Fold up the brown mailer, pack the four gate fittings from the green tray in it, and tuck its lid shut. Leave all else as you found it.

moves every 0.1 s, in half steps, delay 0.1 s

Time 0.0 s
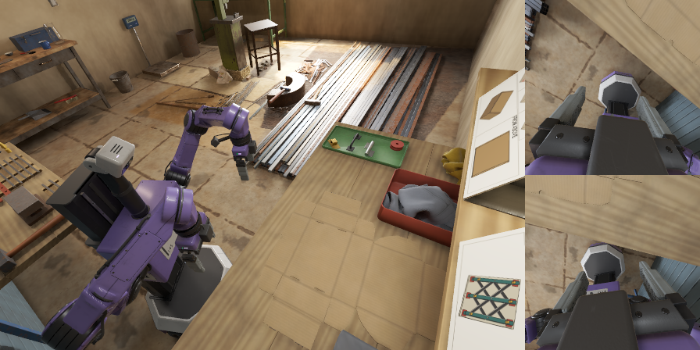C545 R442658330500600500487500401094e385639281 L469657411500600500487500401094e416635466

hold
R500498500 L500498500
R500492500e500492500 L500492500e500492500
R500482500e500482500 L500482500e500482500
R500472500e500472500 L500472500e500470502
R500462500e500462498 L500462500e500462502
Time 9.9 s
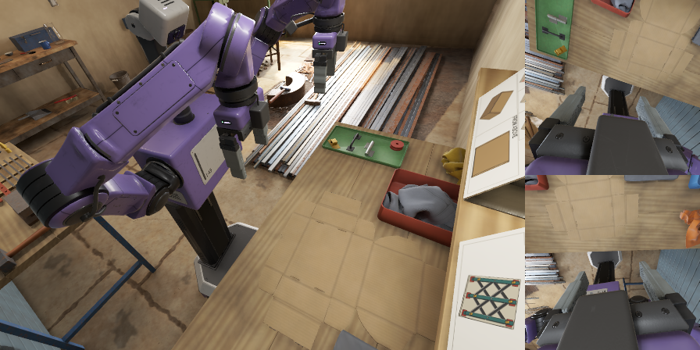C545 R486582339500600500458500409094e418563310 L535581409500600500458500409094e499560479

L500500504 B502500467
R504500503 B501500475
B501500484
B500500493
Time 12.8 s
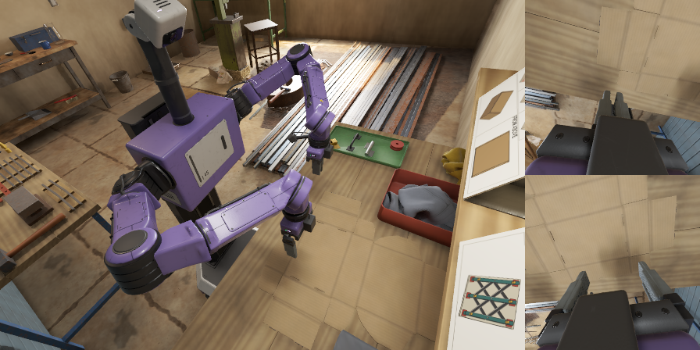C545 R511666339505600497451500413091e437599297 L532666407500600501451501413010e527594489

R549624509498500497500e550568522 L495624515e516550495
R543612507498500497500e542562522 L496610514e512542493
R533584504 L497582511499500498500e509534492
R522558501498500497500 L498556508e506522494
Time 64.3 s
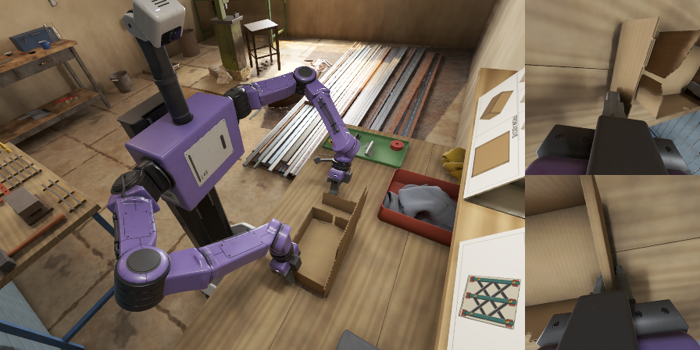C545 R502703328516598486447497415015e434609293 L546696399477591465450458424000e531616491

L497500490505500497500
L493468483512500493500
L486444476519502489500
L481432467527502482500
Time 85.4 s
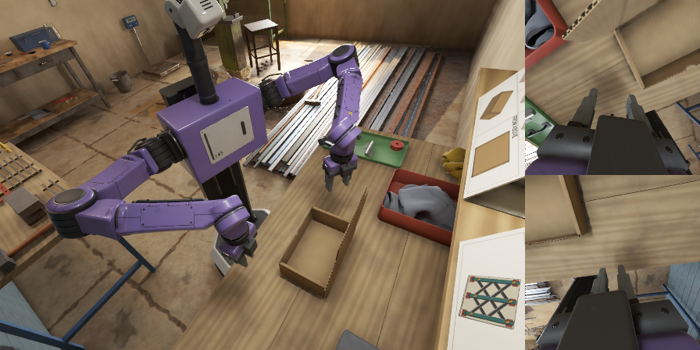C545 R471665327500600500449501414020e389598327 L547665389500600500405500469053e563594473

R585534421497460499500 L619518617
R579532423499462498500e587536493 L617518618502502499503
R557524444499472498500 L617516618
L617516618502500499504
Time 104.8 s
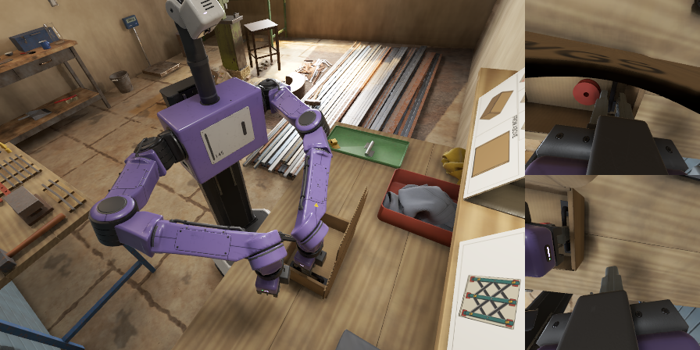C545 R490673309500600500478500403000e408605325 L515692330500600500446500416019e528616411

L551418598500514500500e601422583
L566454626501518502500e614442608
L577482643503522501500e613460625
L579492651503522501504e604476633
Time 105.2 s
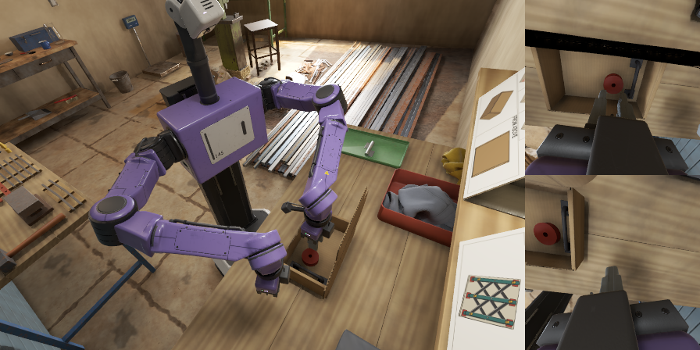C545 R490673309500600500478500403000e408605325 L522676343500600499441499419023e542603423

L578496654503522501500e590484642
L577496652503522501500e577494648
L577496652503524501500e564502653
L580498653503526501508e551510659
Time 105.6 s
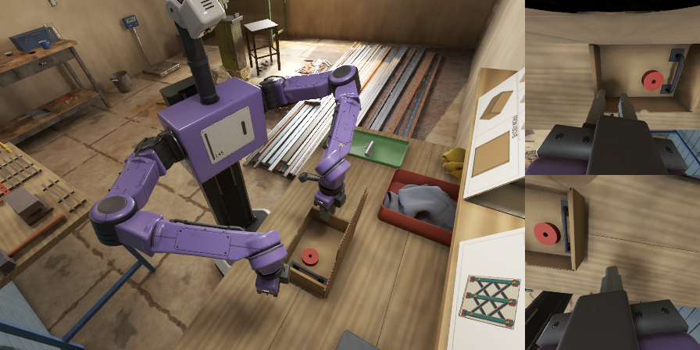C545 R490673309500600500478500403000e408605325 L537675370500600499430499428027e559600446

L582498652503534501500e537520663
L585500650503542501507e523530667
L589502647503554501500e508542662
L592502645503562501507e493544660
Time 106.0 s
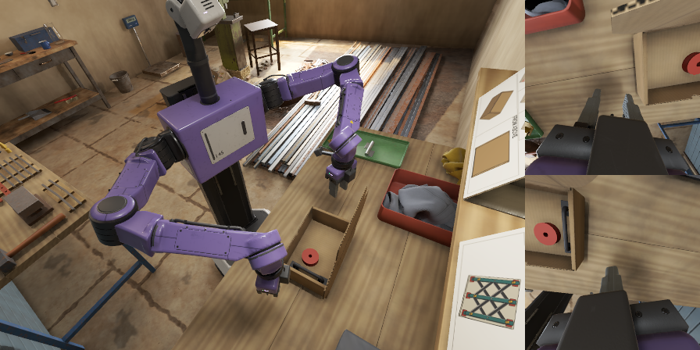C545 R490673309500600500478500403000e408605325 L551674394500600499418499443042e566602472

L594504644503568501500e479548652
L594504644502570499507e465554646
L594504644502570499500
L594504644503570498507
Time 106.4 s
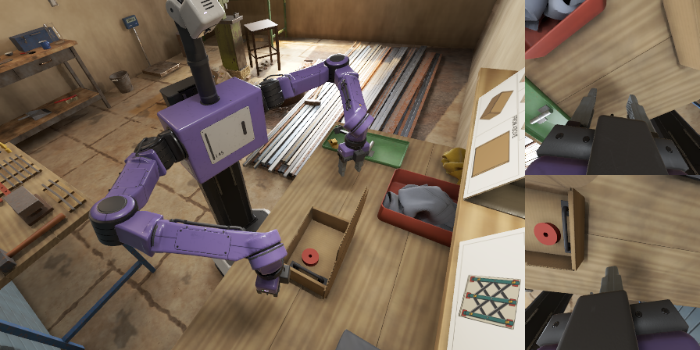C545 R490673309500600500478500403000e408605325 L566675417499600499403499478056e564610499

L595504643503570498500
L595504643503570498507
L597506645502568499500
L597512645502566499503
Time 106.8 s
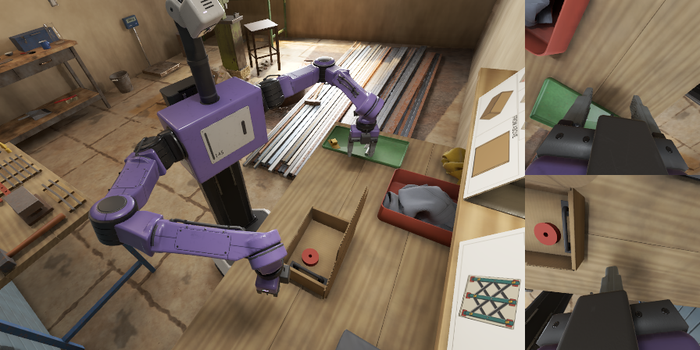C545 R490673309500600500478500403000e408604325 L581675440500600499401500517070e554618518

L593528643502556499500
L590544637503544501500
L582552626503532501500
L573552610502524499500
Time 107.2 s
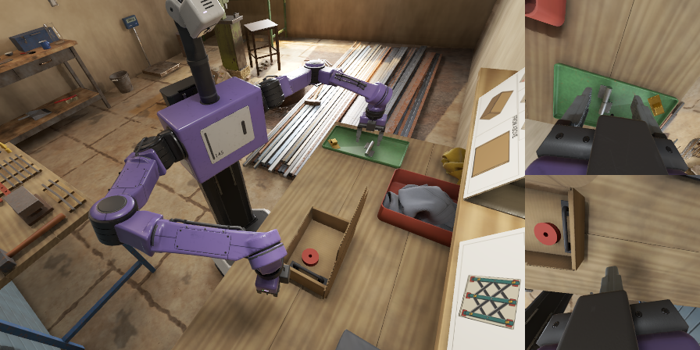C545 R490673309500600500478500403000e408604325 L597679463499600499411500546073e545625528

L554542584502516499500
L536528558502512499503
L521516534
L511508517
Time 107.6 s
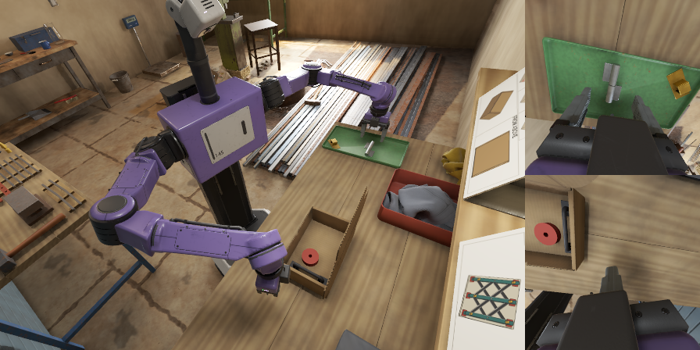C545 R490673309500600500478500403000e408604325 L605686476499600500416499554076e542627530

hold
hold
hold
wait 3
L495520496499500498474
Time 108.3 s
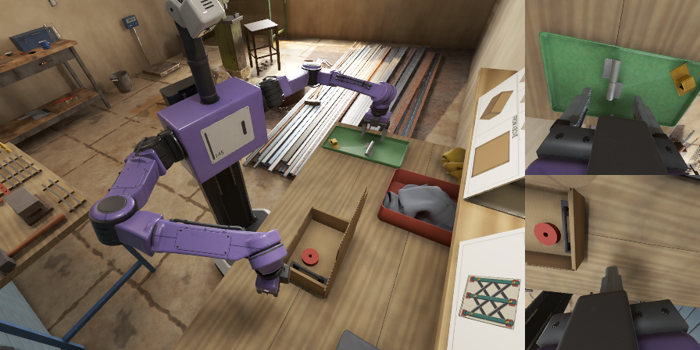C545 R490673309500600500478500403000e408604325 L606687477500600500416499555076e542627531

L492540491499500498460
L491558489499500498469
L493564488499500498495
L495562491
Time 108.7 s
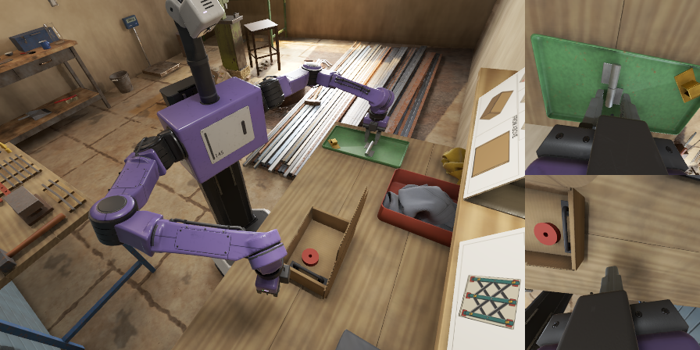C545 R490673309500600500478500403000e408604325 L605693476500600500416500555031e542627531

L497554495
L499536498500500500500
L498520501
L500508500
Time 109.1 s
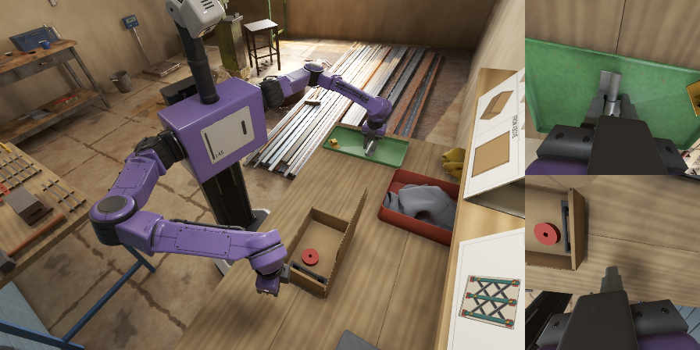C545 R490673309500600500478500403000e408604325 L605701475500600500416500555031e543627529

L500504500500500500469
L500502500
hold
L500502500
L500500500
L500488500
L500470500
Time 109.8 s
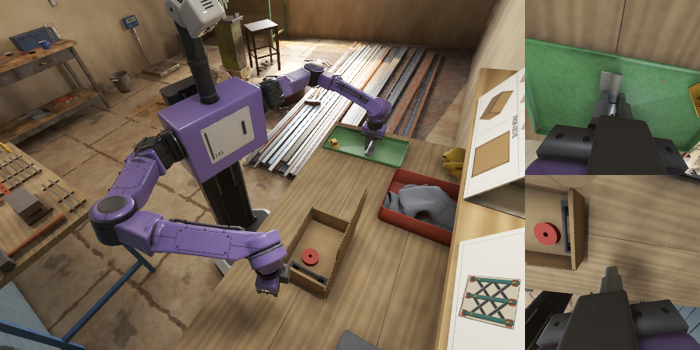C545 R490673309500600500478500403000e408604325 L605702475500600500416500555017e544627529

L500436500
L500410500
L497422499
hold
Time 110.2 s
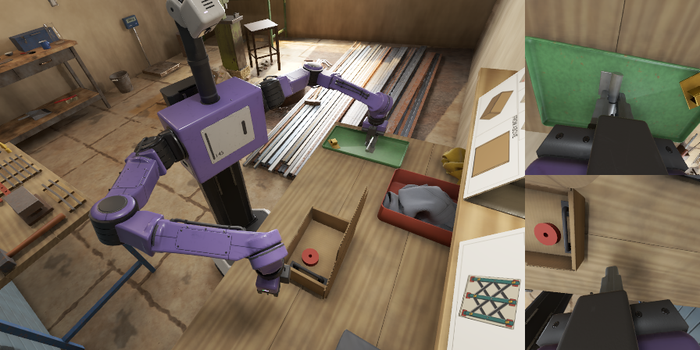C545 R490673309500600500478500403000e408604325 L605694475500600500416500555017e542627530

L500482500
hold
hold
hold
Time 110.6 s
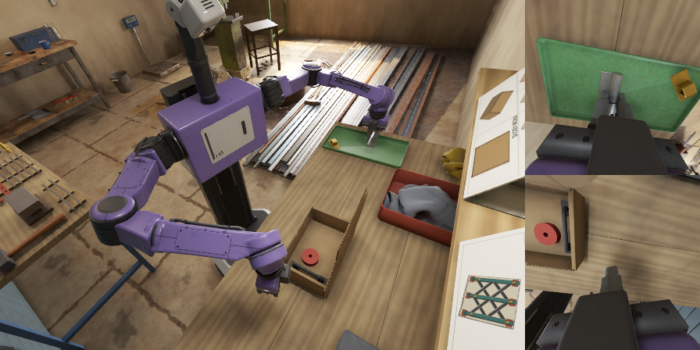C545 R490673309500600500478500403000e408604325 L605689475500600500416500555017e542627531

hold
L499496498
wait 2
L476458465
L452422431500494500500
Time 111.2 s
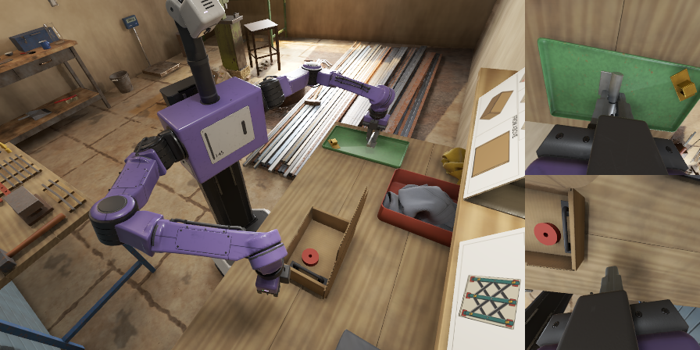C545 R490673309500600500478500403000e408604325 L605689475500600500416500555017e542627531

L429414396500476500500
L414432377500456500500
L406460363500436500500
L402480356500422500500
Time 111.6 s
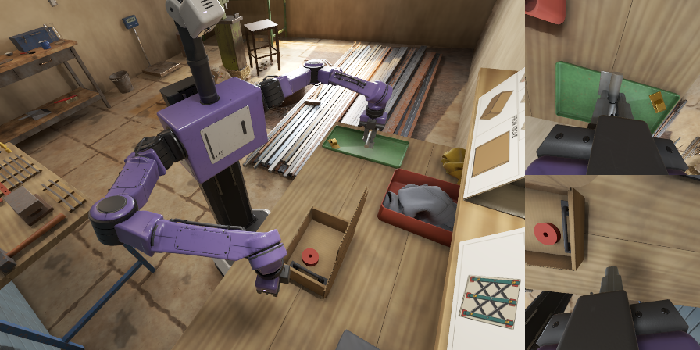C545 R490673309500600500478500403000e408604325 L594676459501600500409501542017e545624529

L401492354498414501500
L398496354498410501500
L398498354498410501500
L398496354498408501500
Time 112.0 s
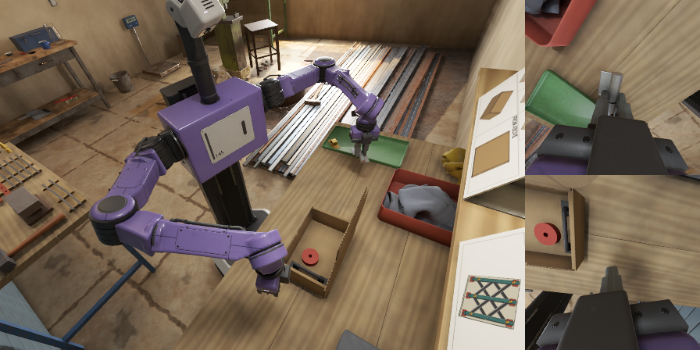C545 R490673309500600500478500403000e408604325 L580675438501600500400501502017e554618518

L398496354498408501500
L398496354498408501500
L398496354498410501500e532444342
L398498354498414501500e517450337
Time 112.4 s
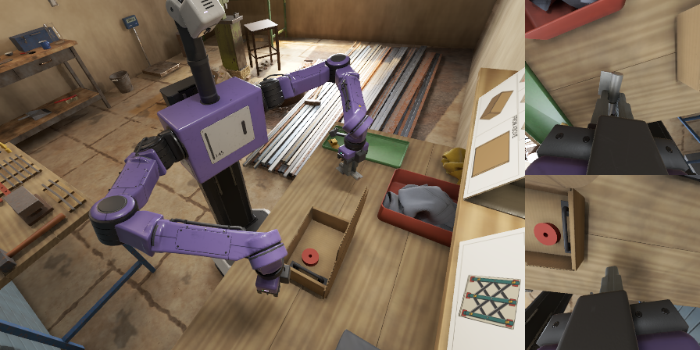C545 R490673309500600500478500403000e408604325 L562675411501600501416501446017e564610497

L405498350498428501500e501458330
L410500346498444501500e485466328
L418502341497466499500e470478326
L424504338e457494331
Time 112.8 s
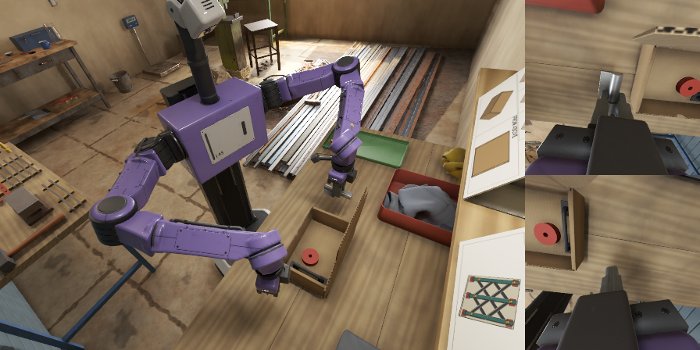C545 R490673309500600500478500403000e408605325 L547675387500600502442501418017e566602469

L428506338e443504340
L430514345e434516351
L445546377e441534381
L461580414e454556411
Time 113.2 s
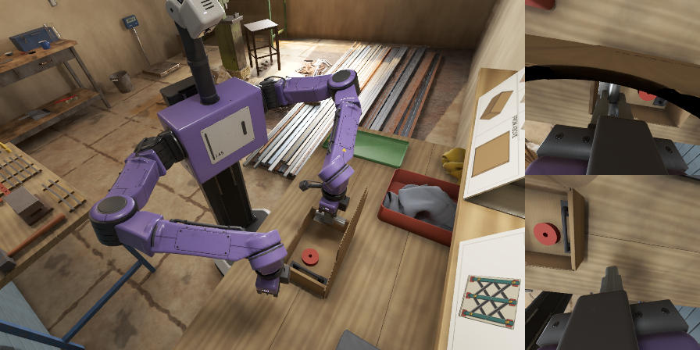C545 R490673309500600500478500403000e408605325 L536677361500600501446501416017e557602442

L479606454e474566446
L492614479
L497600495
L500578500
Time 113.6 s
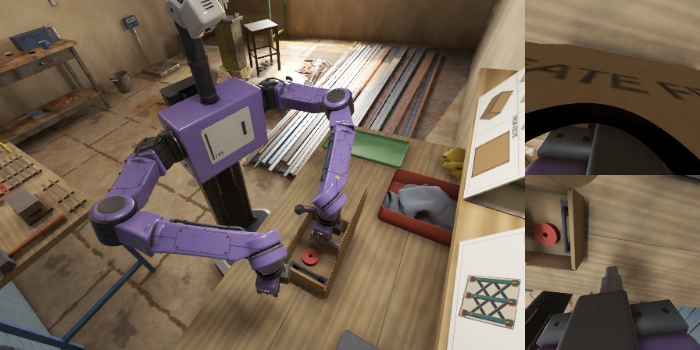C545 R490673309500600500478500403000e408605325 L532693353500600501446501416017e551611430

L500550500
L500530500
hold
hold
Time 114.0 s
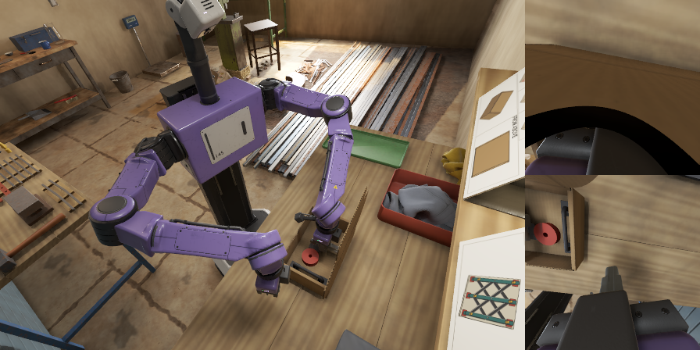C545 R490673309500600500478500403000e408604325 L532702352500600500446500416017e550616429

hold
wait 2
L499500503500500500510
hold
L501496502
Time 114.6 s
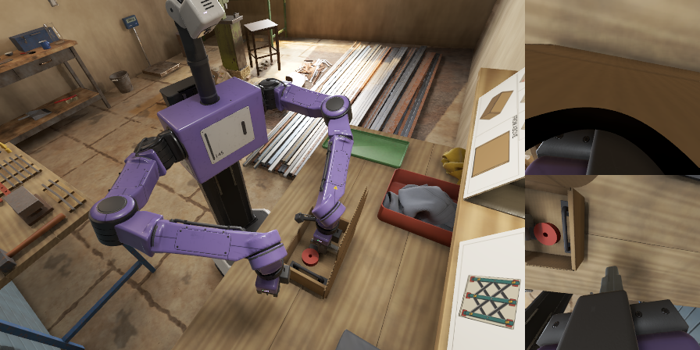C545 R490673309500600500478500403000e408605325 L532702353500600500446500416028e550616428

L500486500
L500440500e506472510
L502390503e511448517
L510358520500508500500e521430538
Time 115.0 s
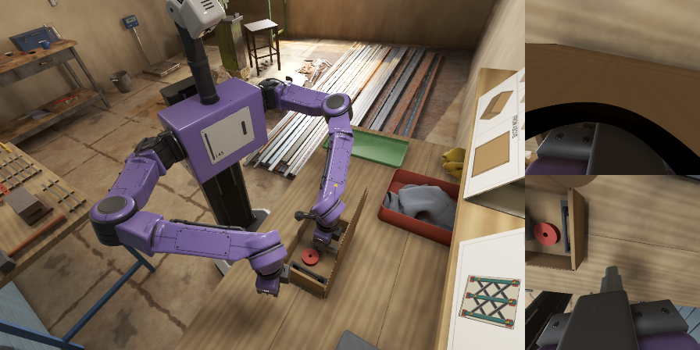C545 R490673309500600500478500403000e408605325 L532697353500600500446500416027e550615429

L519360547500516500504e533426564
L537398590500532500500e551446598
L553442627503546501504e563472628
L563474652503554501500e565496650
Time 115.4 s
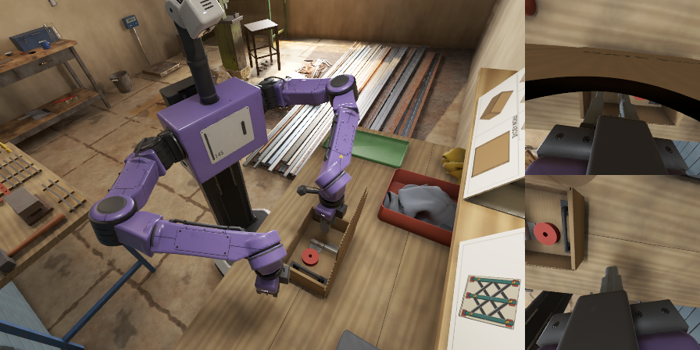C545 R489673309500600500478500403000e408605325 L536677361501600499437500422036e556604438

L565488662503560501505e555512661
L563494666503568501500e542520674
L555496668503578501506e525530677
L548500670503590501500e506536682
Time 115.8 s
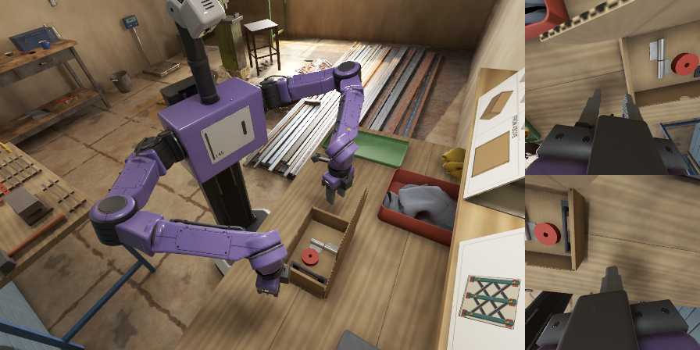C545 R490673309500600500478500403000e408605325 L545675384501600499417500444040e565604464

L547502671502598499506e486544687
L550502672502606499500e465550684
L553502669502608499506
L557502669504610500500
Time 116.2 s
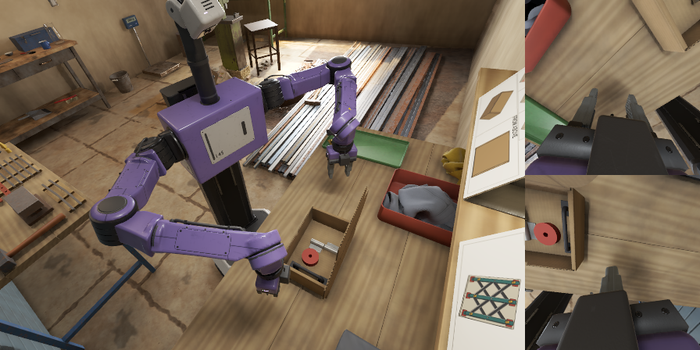C545 R490673309500600500478500403000e408605325 L554675415500600499400500501059e565611495

L559504668504610500506
L559502668503608501500
L556504670502606499506
L550506672502602499500
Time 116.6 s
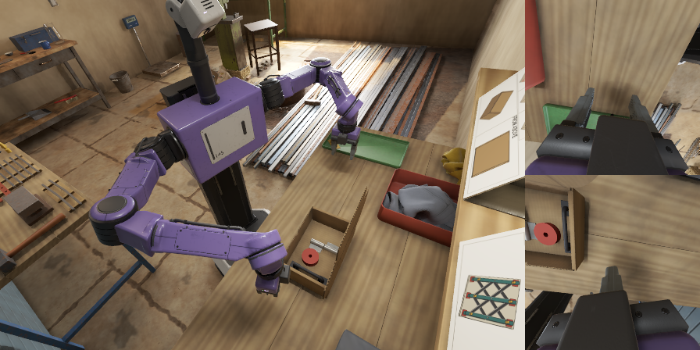C545 R490673309500600500478500403000e408605325 L564675442500600499419501559071e551620522

L545510672502596499500
L535526671502582499500
L523542667502566499505
L513552654503550501500
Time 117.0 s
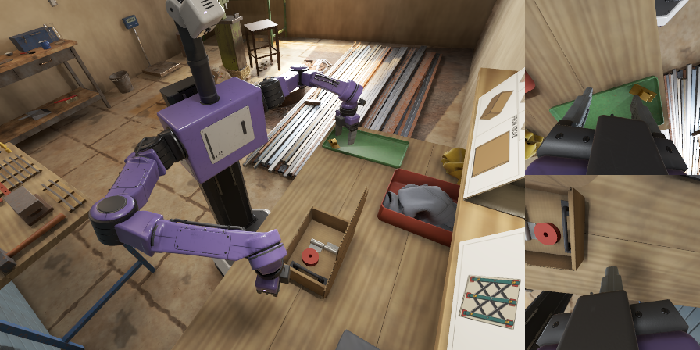C545 R490673309500600500478500403000e408605325 L572677469500600498459502591076e529631539

L507552637503538501500
L503542604503526501500
L502532572502518499500
L501518539
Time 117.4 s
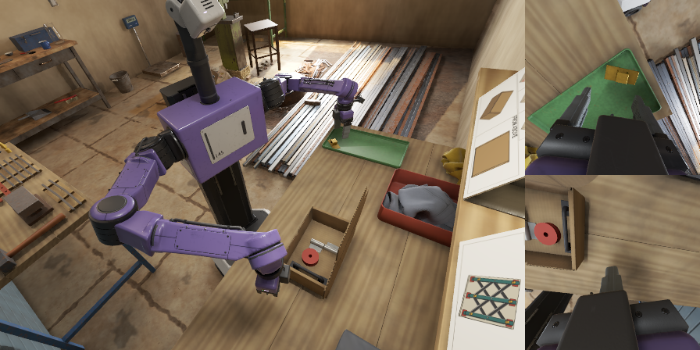C545 R490673309500600500478500403000e408604325 L573685490500600499479501598075e510640543

L499510522
hold
hold
hold
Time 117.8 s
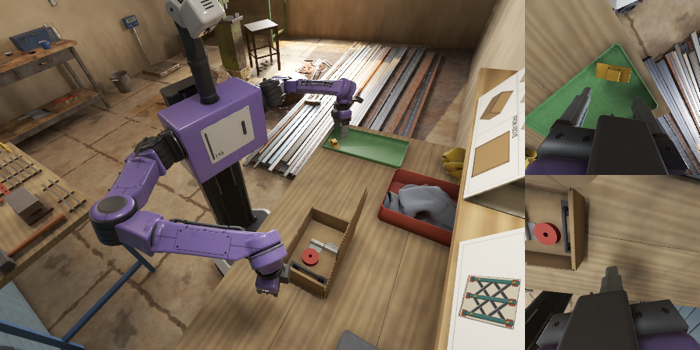C545 R490673309500600500478500403000e408604325 L573687494500600499482501598075e506643543

hold
L481522493503498501478e490490506
L462546488503496501470e479478511
L458560489e477472512
L469558491e483472511
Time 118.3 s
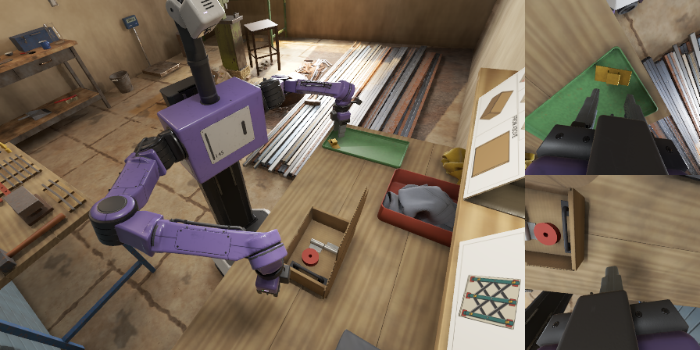C545 R490673309500600500478500403000e408605325 L571690493500600500481500598045e504641544

L482552494500498500500e496470509
L492546498e504472507
L497534499e509474506
L500520500e508478505
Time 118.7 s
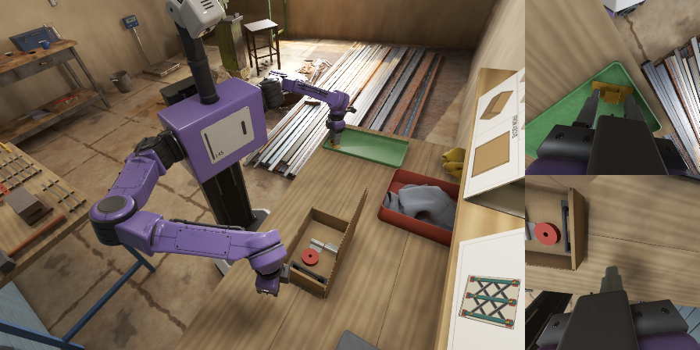C545 R490673309500600500478500403000e408604325 L567699492500600501480499598045e503637546

Le505484504
L500502500500500500460
L500502500500500500460
L500502500500500500475e504488502
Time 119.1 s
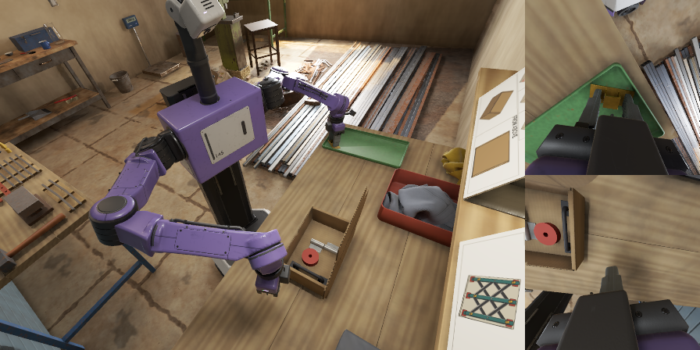C545 R490673309500600500478500403000e408605325 L567701492500600501480499598025e504634546

Le504488502
L500500500
L500488500e505478504
L500468500
